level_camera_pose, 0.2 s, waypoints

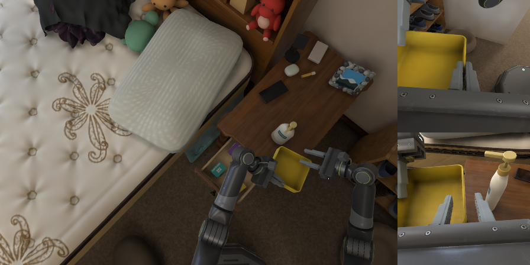R 418 1042 182, -73 56 38, 47 1 88, 38. L 317 1058 81, 76 50 -41, -47 -1 -88, 3. Camera 1216, 0 97 26, 100 0 0
R605760295427556538547501588038 L579764270576550459453499412003

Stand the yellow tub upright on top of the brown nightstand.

R602764297427556539547501588038 L579764270576550459453499412000
